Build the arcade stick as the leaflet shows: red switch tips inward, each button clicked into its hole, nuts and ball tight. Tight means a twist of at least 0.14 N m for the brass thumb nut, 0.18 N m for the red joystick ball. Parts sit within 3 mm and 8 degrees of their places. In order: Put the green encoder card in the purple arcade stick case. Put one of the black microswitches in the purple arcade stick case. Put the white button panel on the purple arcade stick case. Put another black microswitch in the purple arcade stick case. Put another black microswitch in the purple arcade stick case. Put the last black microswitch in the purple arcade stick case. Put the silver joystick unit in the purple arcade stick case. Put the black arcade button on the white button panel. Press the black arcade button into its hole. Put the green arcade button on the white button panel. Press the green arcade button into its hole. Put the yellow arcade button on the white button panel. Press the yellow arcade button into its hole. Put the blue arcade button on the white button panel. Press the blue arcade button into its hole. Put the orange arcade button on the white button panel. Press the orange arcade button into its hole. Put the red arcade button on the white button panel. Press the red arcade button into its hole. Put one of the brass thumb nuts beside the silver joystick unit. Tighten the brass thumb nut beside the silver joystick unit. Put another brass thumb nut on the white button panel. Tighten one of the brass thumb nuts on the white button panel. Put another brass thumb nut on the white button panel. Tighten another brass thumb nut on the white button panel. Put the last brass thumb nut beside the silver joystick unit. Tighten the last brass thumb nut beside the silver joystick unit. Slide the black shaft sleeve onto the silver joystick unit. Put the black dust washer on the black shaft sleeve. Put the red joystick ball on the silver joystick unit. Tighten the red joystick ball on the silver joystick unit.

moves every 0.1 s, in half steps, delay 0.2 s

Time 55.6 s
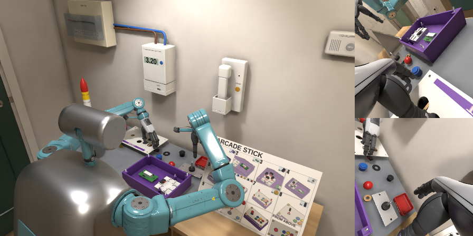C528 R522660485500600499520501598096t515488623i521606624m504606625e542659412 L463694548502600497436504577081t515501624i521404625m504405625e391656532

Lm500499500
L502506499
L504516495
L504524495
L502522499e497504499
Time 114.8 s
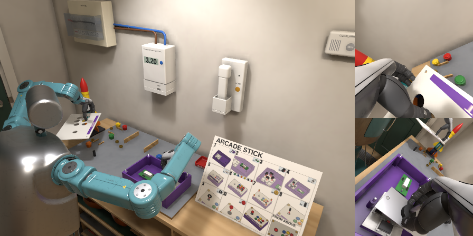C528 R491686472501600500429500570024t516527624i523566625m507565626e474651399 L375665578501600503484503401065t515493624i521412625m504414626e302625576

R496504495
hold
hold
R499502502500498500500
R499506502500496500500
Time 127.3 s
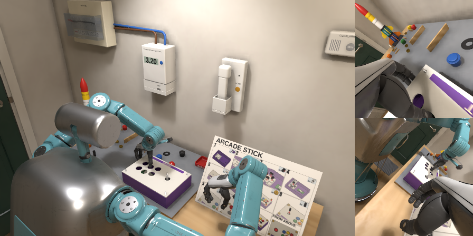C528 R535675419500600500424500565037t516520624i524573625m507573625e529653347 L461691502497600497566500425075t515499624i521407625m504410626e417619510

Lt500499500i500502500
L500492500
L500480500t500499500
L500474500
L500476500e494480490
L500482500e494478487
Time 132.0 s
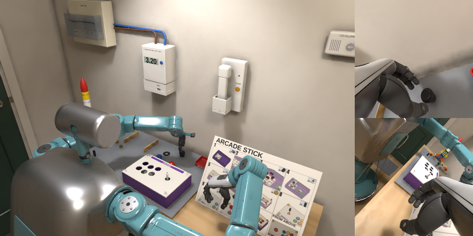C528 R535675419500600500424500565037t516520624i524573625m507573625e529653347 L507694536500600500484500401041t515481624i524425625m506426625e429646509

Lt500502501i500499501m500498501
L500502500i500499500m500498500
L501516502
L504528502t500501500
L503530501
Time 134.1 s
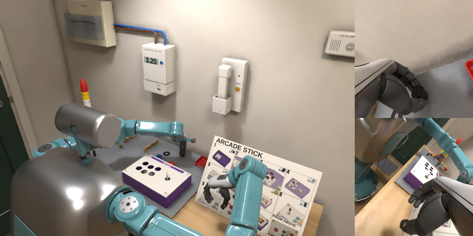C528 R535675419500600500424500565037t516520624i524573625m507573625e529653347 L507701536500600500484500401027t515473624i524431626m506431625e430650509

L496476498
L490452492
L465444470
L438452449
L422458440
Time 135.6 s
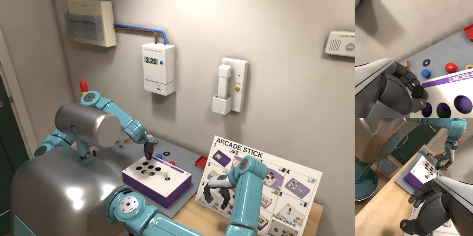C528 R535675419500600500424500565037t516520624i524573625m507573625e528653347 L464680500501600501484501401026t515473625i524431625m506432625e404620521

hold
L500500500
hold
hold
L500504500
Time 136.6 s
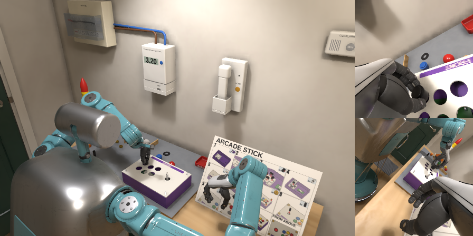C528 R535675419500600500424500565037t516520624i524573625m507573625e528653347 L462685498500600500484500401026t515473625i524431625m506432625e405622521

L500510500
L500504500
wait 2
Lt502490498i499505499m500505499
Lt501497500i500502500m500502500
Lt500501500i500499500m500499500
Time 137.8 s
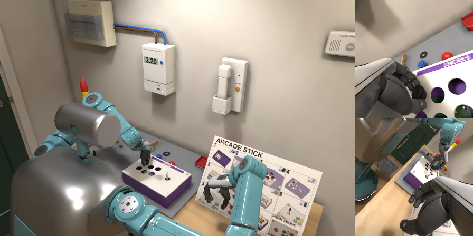C528 R535675419500600500424500565037t516520624i524573625m507573625e528653347 L462687498500600500484500401032t515475625i524429626m506429626e406623521

Li500501500m500500499
Lm500501500
Lt500499500i500502500m500502500
L500496500
L501490502t500495500i500504500m500502500
L501488502t500497499i499502500m500501500
L500490500t500493498i499504499m500503499
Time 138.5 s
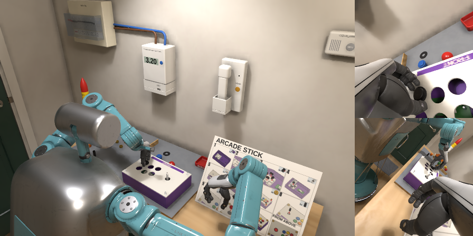C528 R535675419500600500424500565037t516520624i524573625m507573625e528653347 L462687498500600500484500401033t515477625i524429626m506429625e405623521

L500494500t500498500i500503500m500504500
Lt500496499i500503499m500502499
Lt500493498i500504499m500502499
Lt500498500i500503500m500504500
Lt500499501i500502501m500503501
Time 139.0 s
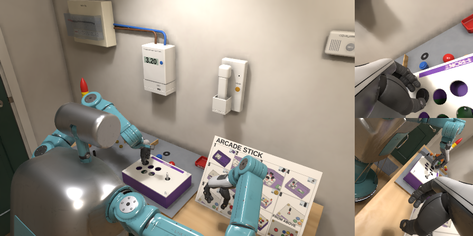C528 R535675419500600500424500565037t516520624i524573625m507573625e528653347 L462685499500600500484500401020t515469623i524435625m506433624e405622521

Li500502501m500503501
Lt500501500i500501500m500499500
Lt500496499i500503499m500503499
Lt500499500i500501500m500501500
Lt500495499i500503499m500503499
Lt501492498i499504499m500504499
Lt500501501i500499501m500501501
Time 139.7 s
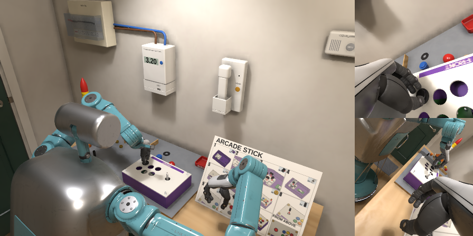C528 R535675419500600500424500565037t516520624i524573625m507573625e528653347 L462685499500600500484500401014t515467624i524439625m506438625e405622521

L500506500t500501501i500499501m500499501
L500510500t499505502i501498501
L500512500
L500510500i500499500
L499510498500500500500t500503500
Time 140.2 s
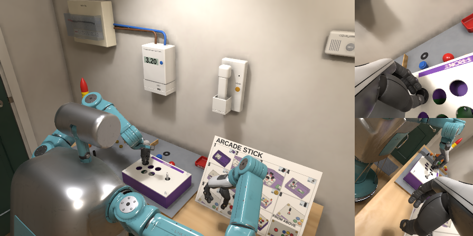C528 R535675419500600500424500565037t516520624i524573625m507573625e528653347 L462686499500600500484500401012t515466624i524439626m506438625e405623521

L500512500
hold
L500510500t500504501m500501500
hold
Lt501504502
L500506500t501505502
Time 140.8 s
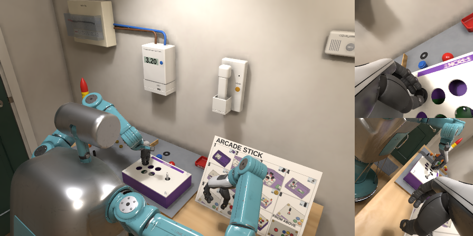C528 R535675419500600500424500565037t516520624i524573625m507573625e528653347 L462687499500600500484500401013t515466624i524439626m506438625e405624522

L498484501
L493462507t501507501i500499499m500499500e481472496
L475456535t500503500i500499500e446454504
L452466566t500500499i500498500m500498500e414466521
L439482583i500498500m500498500e399492535
L435494588t500500499i500497500m500497500
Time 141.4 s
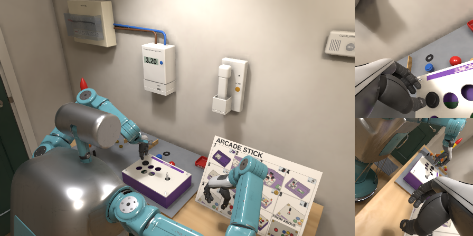C528 R535675419500600500424500565037t516520624i524573625m507573625e528653347 L457679506500600500484500401019t516472625i524437625m506438625e395617523

L435498588
L435502588t499503500i500497500m500497500
L435508588
L435512588t500503500i500497500m500497500e402532510
L435510588e408532501
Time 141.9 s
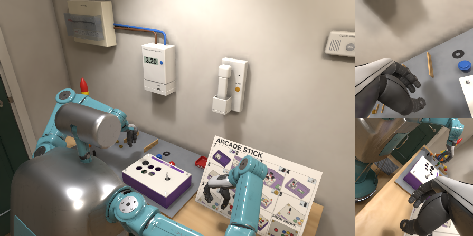C528 R535675419500600500424500565037t516520624i524573625m507573625e528653347 L439679529500600500484500401024t515473624i524434625m506434625e367624531

L437510587t500503500i500497500m500497500e413538498
L437514587e420540493
L435516588t500503500i500498500m500498500e427540489
L435516588e437536486
L437520587t500503500i500498500m500498500
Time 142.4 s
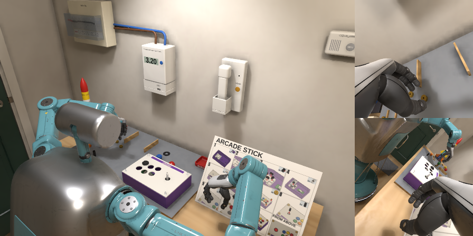C528 R535675419500600500424500565037t516520624i524573625m507573625e528653347 L420683555500600499484500401032t515477624i524430625m506430625e344634530

L437520587i500498500m500498500
L437522584t500502500i500497500m500497500
L442528577
L450532567t500501500
L466534547
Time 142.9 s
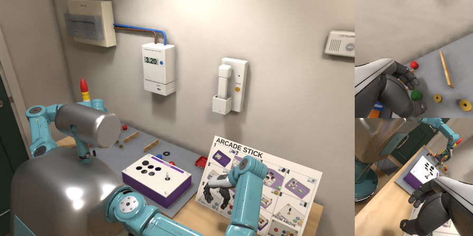C528 R535675419500600500424500565037t516520624i524573625m507573625e528653347 L403689577500600499484500401038t515479624i524426625m506426625e331643526

L483532525
L492520510
hold
hold
L502500499
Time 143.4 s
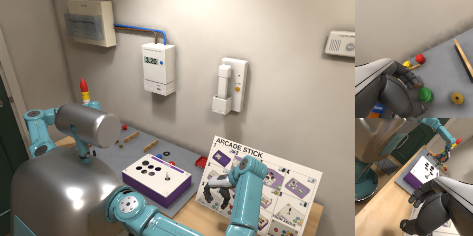C528 R535675419500600500424500565037t516520624i524573625m507573625e528653347 L399695582500600500484500401038t515480624i524426625m506426625e329646525

L503502501
L505514504
L509526506e509496506
L508530505
L501524502
L499516498
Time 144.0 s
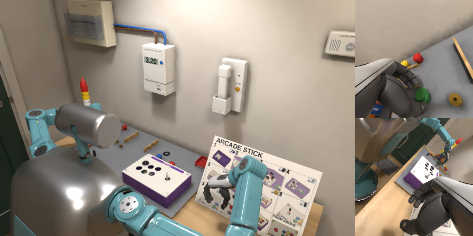C528 R535675419500600500424500565037t516520624i524573625m507573625e529653347 L401699583500600500484500401038t515480624i524426625m506426625e331645526

hold
hold
Lt500498500i500502500m500503500
Lt500496500i500504500m500505500
Lt500496500i500504500m500505500
Lt500496500i500505500m500505500
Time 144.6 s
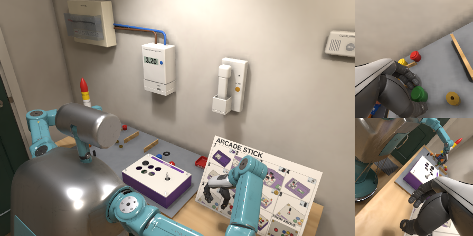C528 R535675419500600500424500565037t516520624i524573625m507573625e529653347 L401701583500600500484500401036t515479624i524427625m506428625e331646526

Lt500497500i500504500m500505500
Lt500502500i500504500m500500499
Lt501500500i500501500m500501499
Lt501494499i500501500m500503499
Lt501488498i499503499m500506499
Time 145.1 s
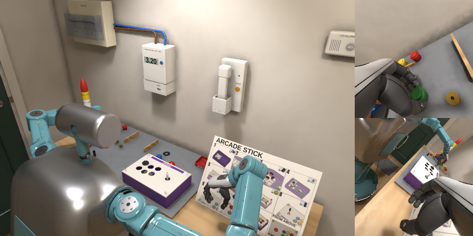C528 R535675419500600500424500565037t516520624i524573625m507573625e529653347 L401701583500600500484500401030t515478624i524433625m506432625e331646526

Lt500490498m500505499
Lt500491498i499504499
Li500504499m500505498
hold
hold
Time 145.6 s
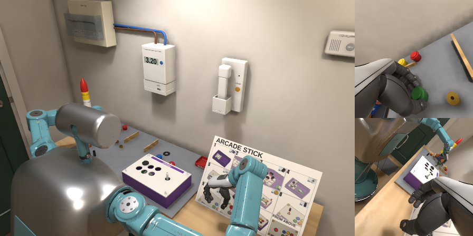C528 R535675419500600500424500565037t516520624i524573625m507573625e529653347 L401701583500600500484500401027t515475624i523433625m506433625e331646526

L502476499
L507454493
L526448467
L547458442
L559464428e531470509
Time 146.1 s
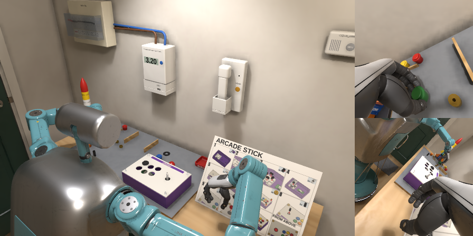C528 R535675419500600500424500565037t516520624i524573625m507573625e529653347 L403694580501600500484500401027t515475624i524433625m507433625e331644526

L563472423t500489498i499504499m500506498
L565476419t500488497i499505499m499507498
L565480419t500487497
L565482419e561464514
L565482419e570458510
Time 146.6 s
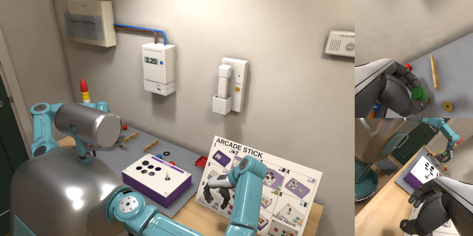C528 R535675419500600500424500565037t516520624i524573625m507573625e528653347 L418686562500600500484500401027t515475624i524433625m506433625e342637530

L565484419
L565486419
L565486419
L565486419e590464493
L567488418e595464485
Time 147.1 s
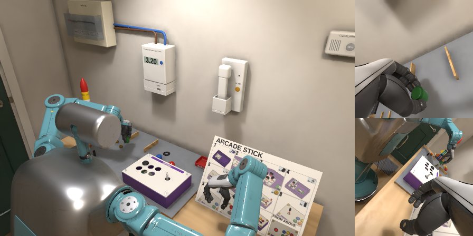C528 R535675419500600500424500565037t516520624i524573625m507573625e529653347 L436682540500600500484500401027t515475624i524433625m506433625e363627532

L567488418e596470480
L567490418e596478475
L565492419e594482469
L564494417e593484463
L564496417e592486454
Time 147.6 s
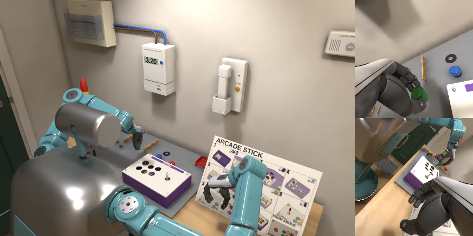C528 R535675419500600500424500565037t516520624i524573625m507573625e529653347 L454679518500600500484500401027t515475624i524433625m506433625e389619527

L566496416
L565498419
L560502427
L551510435
L534520457
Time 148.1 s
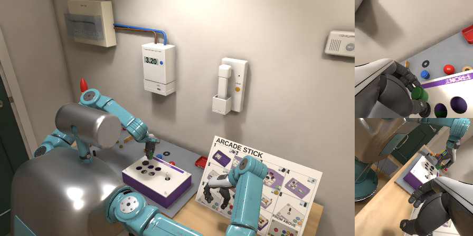C528 R535675419500600500424500565037t516520624i524573625m507573625e529653347 L473678494500600500484500401027t515475624i524433625m506433625e412618513

L518526477e531532493
L508520490e518530503
hold
hold
hold
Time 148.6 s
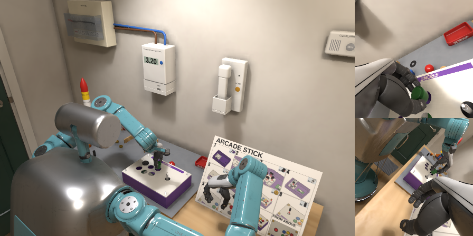C528 R535675419500600500424500565037t516520624i524573625m507573625e528653347 L478683488500600500484500401027t515475624i524433625m506433625e420623510

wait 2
L498502501
L499506503
L501512502
L500514500
L499516498
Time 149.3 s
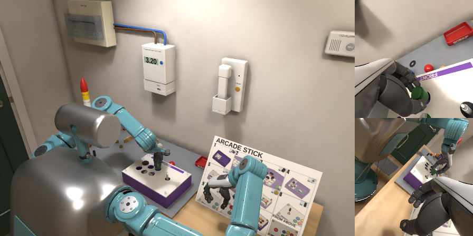C528 R535675419500600500424500565037t516520624i524573625m507573625e528653347 L478684488500600500484500401027t515475624i524433625m506433625e420624510

L500516500
L500510500
L500504500
hold
hold
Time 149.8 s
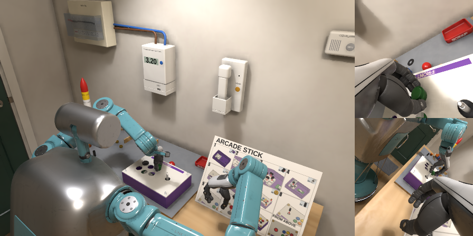C528 R535675419500600500424500565037t516520624i524573625m507573625e528653347 L478687488500600500484500401027t515475624i524433625m506433625e420625510

Lt500494499i500503500m500504499
Lt500499500i500500501m500501500
Lt500501500i500499500m500499500
Lt500501500i500498500m500498500
Lt500502499i500498499m500498499
Lt500502500i500498500m500498500
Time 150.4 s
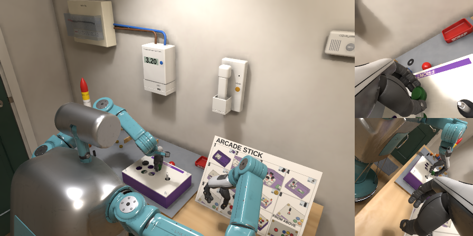C528 R535675419500600500424500565037t516520624i524573625m507573625e528653347 L478687488500600500484500401030t515477624i524432626m506432626e420625510

hold
Lt500500501i500498500m500498500
L500498500t500498501i500500499m501500500
L497492499t500498500
L497488499t500495500i500504500m500505500
L500488500t501495499i500502500m500502499
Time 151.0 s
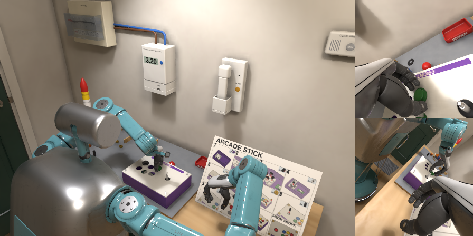C528 R535675419500600500424500565037t516520624i524573625m507573625e528653347 L478687488500600500484500401033t515478625i524430625m506429625e420625510

Lt500497500i500500501m500502500
L500496500i499500500
Lt500495499i499502500m500503500
Lt500498500i500503500m500502500
Lt500496500i501505500m500505500
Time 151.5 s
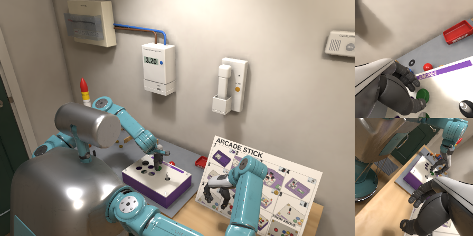C528 R535675419500600500424500565037t516520624i524573625m507573625e528653347 L478685488500600500484500401026t515473624i523431625m506432625e420624510

Lt500497500i501505500m500505500
Lt500499500i500501500m500501500
Lt500494499i499503499m500502499
Lt499500500i500501500m500501500
L500504500t500496499i500503499m500503499
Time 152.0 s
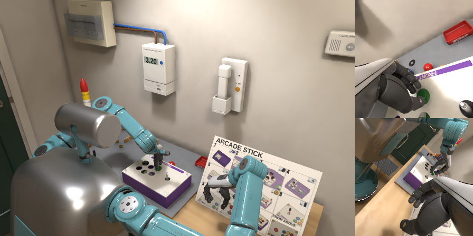C528 R535675419500600500424500565037t516520624i524573625m507573625e528653347 L478685488500600500484500401016t515468624i524437625m506437625e420624510

L500508500t501493498i499505499m500505499
L500510500t500501500i500499500m500499500
L500510500t500499500i500500501m499500500
L500512500t499505502i501498501m500497502
L500514500t500504501i500499500
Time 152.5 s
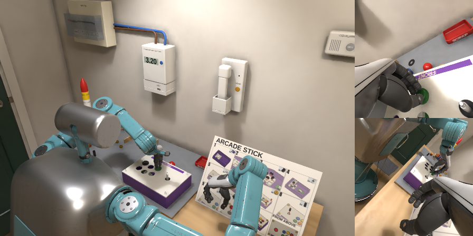C528 R535675419500600500424500565037t516520624i524573625m507573625e528653347 L478686488500600500484500401009t515464623i523440625m506441624e420625511

Lt500499500i500501499m500499501
Lt501500500
Lt500501500i500500501m500498501
Li500499500
Lt500501500
L500500500
L498476501t500498500i500501500m500499501
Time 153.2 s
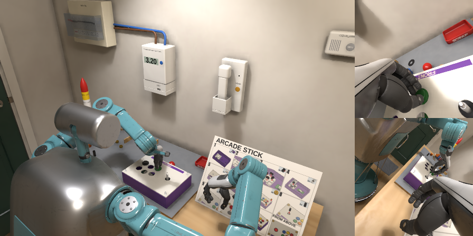C528 R535675419500600500424500565037t516520624i524573625m507573625e528653347 L478686488500600500484500401009t515464623i524439625m506441623e420625511

L488460522t500499500e472462504
L467460554500502500500t500501501i500500501m500499501e441452523
L453474579500504500500t500505501i500498501m500497501e423472546
L447488592500504500500t500506501i500497500m500497501e414494559
L446496595500504500500t500505501i500497500m500497501e415504553
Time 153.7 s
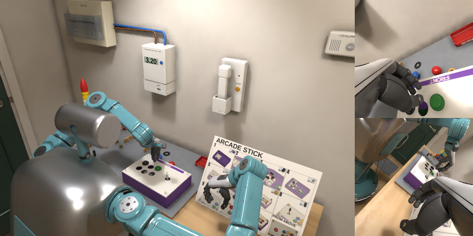C528 R535675419500600500424500565037t516520624i524573625m507573625e528653347 L472679498500600500482500402011t515465624i524439625m506439625e409618516

L446498595m500498500
L448500594500502500500t500503500i500498500m500498500
L447502592501504502500
L445504593501504502500t500502500i500498500m500498500
L446506595500504500500e413522524
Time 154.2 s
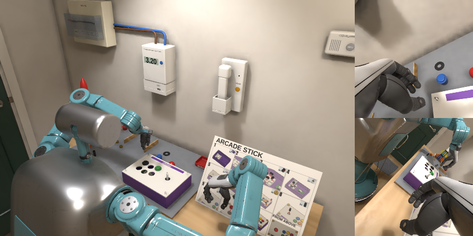C528 R535675419500600500424500565037t516520624i524573625m507573625e529653347 L457678523500600500479500402021t515471624i524435625m506436625e386621528

L446508595t500502500i500498500m500498500e416522517
L447506592500502500500e422522511
L447506592500504500500t500502500i500498500m500498500
L446506595
L446508595503504501500t500502500i500498500m500498500
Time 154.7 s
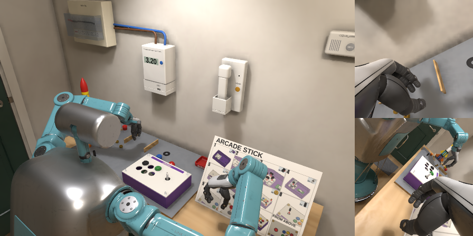C528 R535675419500600500424500565037t516520624i524573625m507573625e528652347 L441680551500600499475499403026t515474624i524432625m506433625e363628533

L448508594
L447510592500504500500t501502500i500498500m500498500e455520495
L447512592i500499500
L447512592500504500500t500502500i500498500m500498500
L447514592i500499500
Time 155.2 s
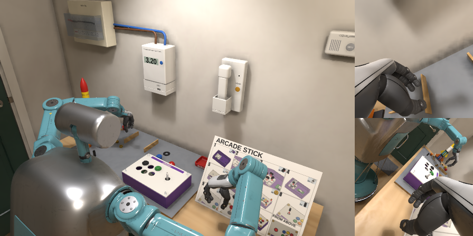C528 R535675419500600500424500565037t516520624i524573625m507573625e529653347 L428682574500600499473499404031t515476624i524430625m506430625e350635532

L447514592502504499500t500502500i500498500m500498500
L447516592e494510501
L447516592502502499500t500502500i500498500m500498500
L448516594503504501500
L449520589t500502500m500498500
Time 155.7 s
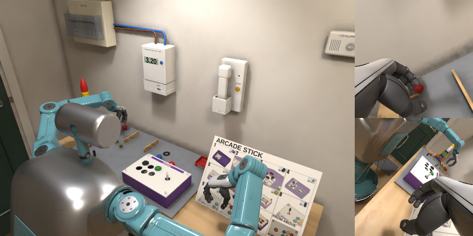C528 R535675419500600500424500565037t516520624i524573625m507573625e528653347 L414686599500600499470500405035t515478624i524428625m506428625e347639533

L456524580500502500500i500499500m500499500
L467528561500502500500
L480530539503502501500
L490524518
L497512507
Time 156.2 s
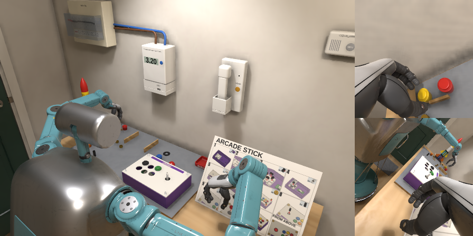C528 R535675419500600500424500565037t516520624i524573625m507573625e528653347 L403693617500600499467499406038t515480624i524426625m506426625e353645535

L498502501500500500500
L500500500
hold
L504508502
L508520505
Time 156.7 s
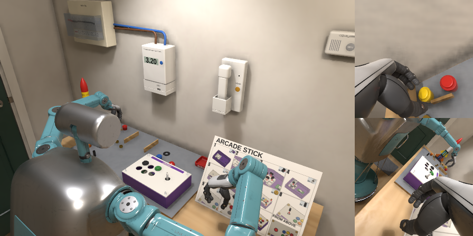C528 R535675419500600500424500565037t516520624i524573625m507573625e528653347 L403695618500600500467500406038t515480624i524426625m506426625e353646535

L509528506
L505530504
L501522502
L500510500
hold
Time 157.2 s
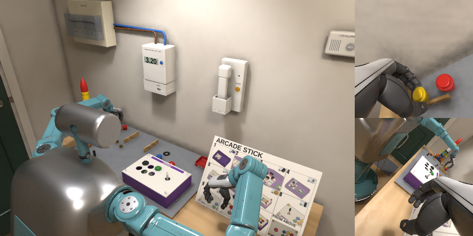C528 R535675419500600500424500565037t516520624i524573625m507573625e528653347 L404701619500600500467500406038t515480624i524426625m506426625e355648536

hold
Lt500495500i500505500m500505500
hold
Lt500495500i500505500m500505500
Lt500496500i500505500m500505500
Lt500501500i500502500m500501500
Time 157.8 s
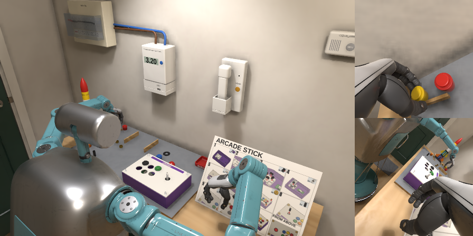C528 R535675419500600500424500565037t516520624i524573625m507573625e528653347 L404701619500600500467500406031t515476624i524431625m506430625e355648536

Lt500495499m500502499
Lt501489497i499503499m500504498
Lt501485496i499505498m500506497
Lt501487497i499506498m500506498
Li499507498m500507498
hold
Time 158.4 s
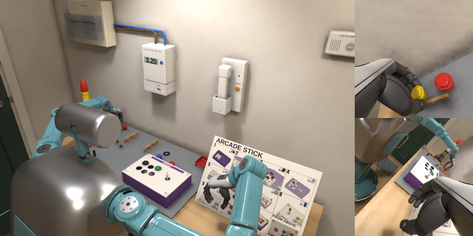C528 R535675419500600500424500565037t516520624i524573625m507573625e528653347 L404701619500600500467500406027t515474624i524432625m506432625e355648536

hold
L501476497
L504454488500504500500e490474495
L517450459500512500500
L531460429500522500500
